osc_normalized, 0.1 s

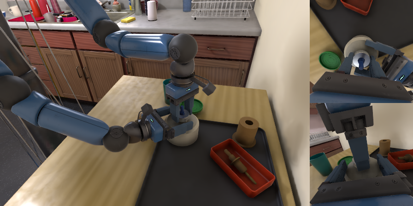R 646 91 91, 55 83 -10, 84 -55 0, 90. L 650 96 103, 1 0 -100, -42 -91 -1, 47. Base. Camera 820 -355 512, -41 69 -60, 88 47 -6

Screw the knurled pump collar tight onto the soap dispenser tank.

[0.000, 0.000, 0.000, 0.000, 0.000, 0.000, -0.91, -0.004, 0.001, -0.006, 0.000, 0.000, 0.000, 0.26, 0.000, 0.000, 0.000]
